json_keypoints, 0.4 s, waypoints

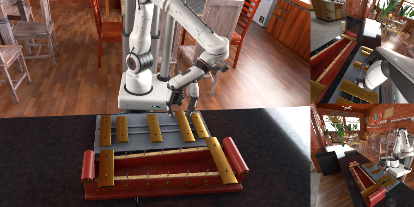R 474 180 124, 33 2 -94, 12 -99 2, 27, tips 21 33 177, 22 100 178, 9 62 105, -14 57 94, -31 55 85. Base. Camera 1158 18 711, -78 7 -62, 2 100 8
{"arm": {"points": [434.2, 177.5, 237.3, 470.8, 203.2, 123.5, 476.5, 156.9, 124.4], "thumb": [21.1, 32.9, 176.6], "index": [21.8, 99.8, 178.3], "middle": [8.8, 61.8, 105.4], "ring": [-13.9, 57.1, 93.8], "little": [-30.6, 55.3, 84.6]}, "base": [0.0, 0.0, 0.000]}

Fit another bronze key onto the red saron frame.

{"arm": {"points": [402.4, 211.9, 182.9, 437.7, 239.9, 69.3, 443.5, 194.0, 69.2], "thumb": [20.9, 32.9, 176.6], "index": [21.5, 99.1, 178.2], "middle": [8.9, 61.5, 105.2], "ring": [-14.0, 57.2, 93.7], "little": [-30.1, 55.3, 84.3]}, "base": [0.1, 0.0, 0.000]}
